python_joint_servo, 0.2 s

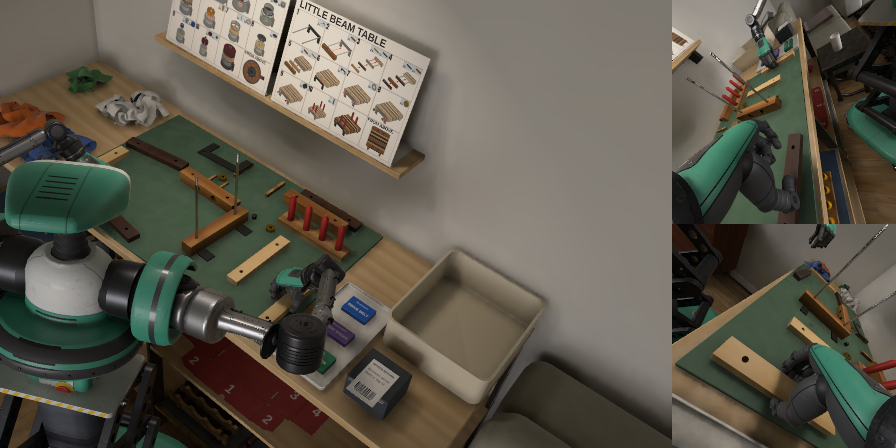R joints 75 109 -81 112 130 -59 -78, 348 -416 845, 0 0 -100, 43 90 0, 33, tips 15 24 124, 21 72 125, 4 72 124, -13 71 122, -27 71 109. L joints 77 56 -55 104 108 -82 -48, 471 152 941, 0 0 -100, 5 100 0, 26, tips 16 -18 106, 16 -76 108, 6 -43 74, -10 -40 66, -21 -39 60. Torso joints 192. Base. Camera -834 -581 2232, 74 4 -67, 18 -97 14
right.servo_j([1.304, 1.909, -1.417, 1.961, 2.274, -1.025, -1.361])
right.gripper.move(0.033)
right.move_thumb(0.015, 0.024, 0.124)
right.move_index(0.021, 0.072, 0.125)
right.move_middle(0.004, 0.072, 0.124)
right.move_ring(-0.013, 0.071, 0.122)
right.move_little(-0.027, 0.071, 0.109)
left.servo_j([1.340, 0.969, -0.964, 1.816, 1.880, -1.436, -0.834])
left.gripper.move(0.026)
left.move_thumb(0.016, -0.018, 0.106)
left.move_index(0.016, -0.076, 0.108)
left.move_middle(0.006, -0.043, 0.074)
left.move_ring(-0.010, -0.040, 0.066)
left.move_little(-0.021, -0.039, 0.060)
torso.move(0.192)
base.move(0.000, 0.000, 0.000)

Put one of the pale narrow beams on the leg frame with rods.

right.gripper.move(0.017)
right.move_thumb(0.019, 0.061, 0.109)
right.move_index(0.020, 0.051, 0.119)
right.move_middle(0.004, 0.062, 0.122)
right.move_ring(-0.012, 0.064, 0.120)
right.move_little(-0.027, 0.070, 0.109)
left.gripper.move(0.027)
left.move_thumb(0.016, -0.017, 0.106)
left.move_little(-0.021, -0.039, 0.059)
